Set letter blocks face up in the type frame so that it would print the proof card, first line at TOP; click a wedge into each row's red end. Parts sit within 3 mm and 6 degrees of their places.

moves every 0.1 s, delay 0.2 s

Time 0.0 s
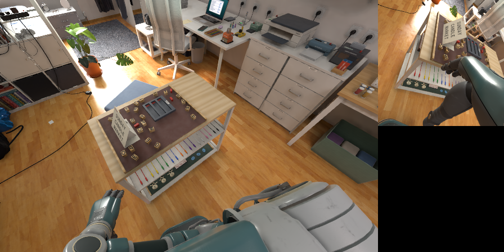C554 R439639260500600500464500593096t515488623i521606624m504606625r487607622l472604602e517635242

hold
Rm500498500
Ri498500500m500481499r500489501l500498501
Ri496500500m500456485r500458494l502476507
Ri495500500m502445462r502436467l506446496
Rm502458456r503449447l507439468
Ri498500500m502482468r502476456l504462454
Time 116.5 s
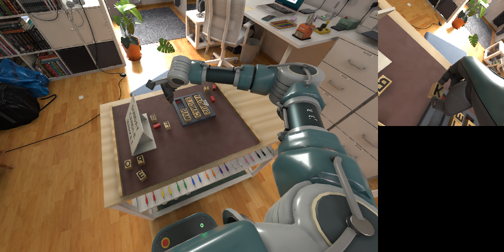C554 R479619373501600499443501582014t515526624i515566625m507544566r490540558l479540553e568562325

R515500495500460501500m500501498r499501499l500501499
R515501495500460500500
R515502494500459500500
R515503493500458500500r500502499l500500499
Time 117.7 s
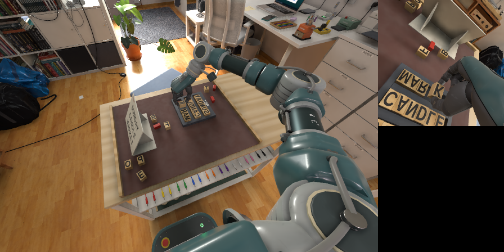C554 R494621368501600499407500464015t515526624i515566625m507545563r490543556l478541551e571566323

R499512498500498499500
R499515497500498499500
R499513498
R500509496
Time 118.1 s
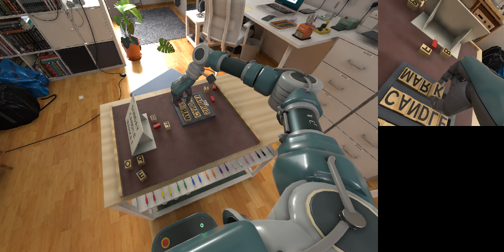C554 R494624368502600499407501463015t515526624i515566625m507545563r490543556l478541551e570567323

R501506495
hold
R500501497t501510498i502490498
R500501498t500503499i500497499
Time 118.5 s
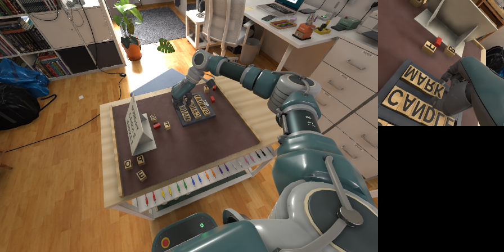C554 R494628367502600499407501463015t515526624i515566625m507545563r490543556l478541551e570569323

Rt500499500i500501500
R499501498t500499500i500501500
R498498499t500498500i500502500
R498489499t500498500i500503500
R499479499t501498500
R499472497501503500500t500497500i500504500m500499502r500499502l500499501
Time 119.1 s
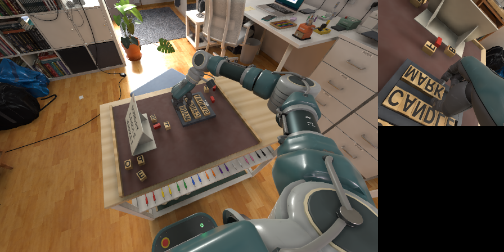C554 R494628367502600499407501462018t515523624i515567625m507545563r490543556l478541551e570569323

R497469495501507500500t500498500i500504500m500499505r500498504l500499503e509484499
R492459487500513500500m499500506r500497505l501498506
R485450476500517500500m499500506r500499506
R477451464500520500500m499500505l501500502
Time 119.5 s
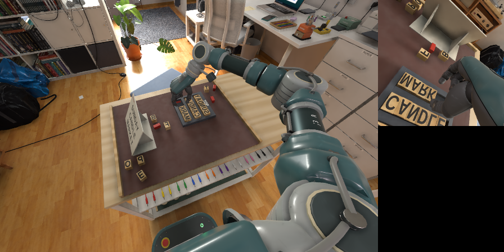C554 R493616366502600499405502469022t515521624i515572625m507544567r490542559l478540553e574563322

R472459455500520500500m500500502r500501503l500500502
R468471448500520500500m500500502r500500502
R467479445500520500500m500500502r500500502
R466487442499520501500l500500502e493485504
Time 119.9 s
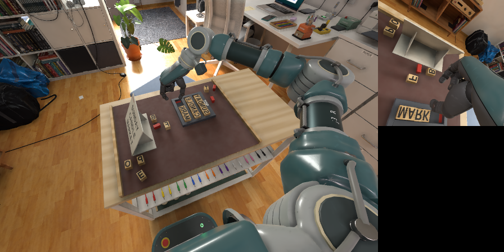C554 R485599353502600499400502492023t515520624i515574625m506544572r490541563l479540556e578557321

R466493441499520501500r500499501
R467500440499521500500m500500501
R467505440499521500500l501500501
R469512441500521500500
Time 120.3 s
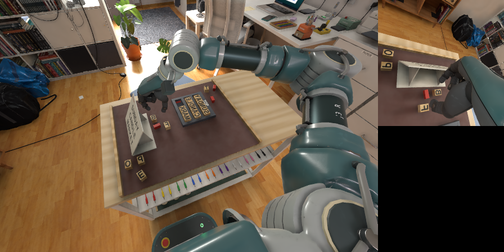C554 R471593331502600500402502520023t515520624i515574625m506544573r490541565l478539559e575550322

R472517442500520500500
R477526443500520500500
R483534447500521501500
R495546458500521501500
